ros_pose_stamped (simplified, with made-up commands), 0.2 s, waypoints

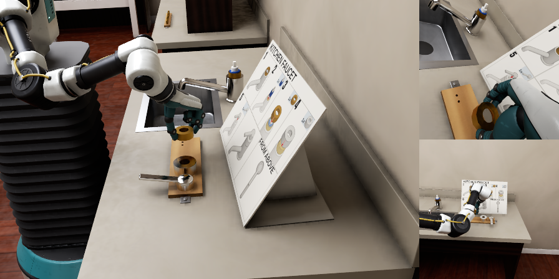R 498 -508 83, 0 0 -100, 80 60 0, 42, tips 15 18 124, 25 75 125, 6 75 125, -10 42 57, -22 42 51. Base. Camera 525 -1461 608, 3 86 -50, 100 -7 -4
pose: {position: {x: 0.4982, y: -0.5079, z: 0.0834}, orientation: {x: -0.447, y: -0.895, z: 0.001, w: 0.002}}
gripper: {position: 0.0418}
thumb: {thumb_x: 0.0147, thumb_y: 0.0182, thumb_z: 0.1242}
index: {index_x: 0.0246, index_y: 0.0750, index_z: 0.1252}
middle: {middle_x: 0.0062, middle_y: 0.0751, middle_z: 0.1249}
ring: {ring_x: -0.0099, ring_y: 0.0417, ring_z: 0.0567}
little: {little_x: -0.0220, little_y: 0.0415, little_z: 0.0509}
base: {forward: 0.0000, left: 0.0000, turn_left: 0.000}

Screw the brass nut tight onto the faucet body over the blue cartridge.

pose: {position: {x: 0.4984, y: -0.5078, z: 0.0833}, orientation: {x: -0.447, y: -0.895, z: 0.001, w: 0.002}}
gripper: {position: 0.0269}
thumb: {thumb_x: 0.0177, thumb_y: 0.0392, thumb_z: 0.1192}
index: {index_x: 0.0229, index_y: 0.0637, index_z: 0.1232}
middle: {middle_x: 0.0062, middle_y: 0.0646, middle_z: 0.1221}
ring: {ring_x: -0.0099, ring_y: 0.0426, ring_z: 0.0558}
little: {little_x: -0.0217, little_y: 0.0416, little_z: 0.0505}
base: {forward: 0.0000, left: -0.0001, turn_left: 0.000}
